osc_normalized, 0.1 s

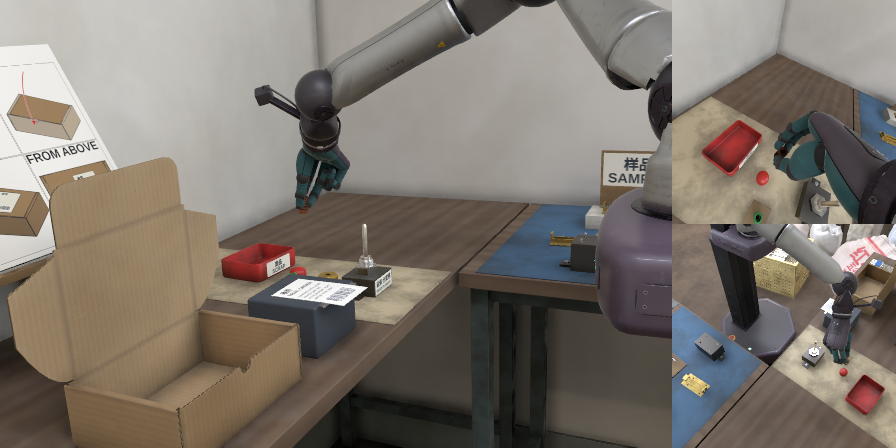R 677 -304 147, 36 3 -93, 6 -100 -1, 8, tips 15 35 124, 24 57 125, 7 60 125, -11 43 56, -22 42 51. Base. Camera 93 828 431, 41 -88 -25, -91 -41 -6

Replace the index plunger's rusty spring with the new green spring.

[0.131, -0.021, -0.061, 0.004, -0.011, 0.012, 1.00, 0.000, 0.000, 0.000, 0.000, 0.000, 0.000, 0.000, 0.000, 0.000, 0.000, 0.000, 0.000, 0.000, 0.000, 0.000, 0.000, 0.000, 0.000]
